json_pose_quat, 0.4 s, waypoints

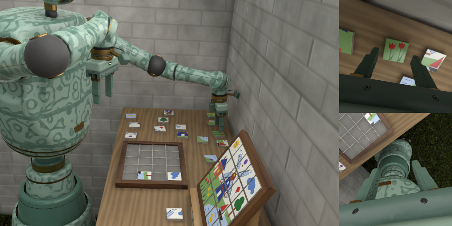R 302 -84 1103, 0 -1 -100, 0 -100 1, 60. L 572 454 828, 10 4 -99, 45 -89 1, 60. Base. Camera 825 -970 1504, -30 87 -40, 94 35 5
{"right": {"position": [0.302, -0.084, 1.103], "rotation": [0.004, 1.000, -0.001, 0.000], "gripper": 0.060}, "left": {"position": [0.572, 0.454, 0.828], "rotation": [0.009, -0.971, -0.233, -0.052], "gripper": 0.060}, "base": [0.000, 0.000, 0.000]}

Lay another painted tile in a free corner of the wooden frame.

{"left": {"position": [0.574, 0.453, 0.799], "rotation": [0.009, -0.971, -0.232, -0.053]}}
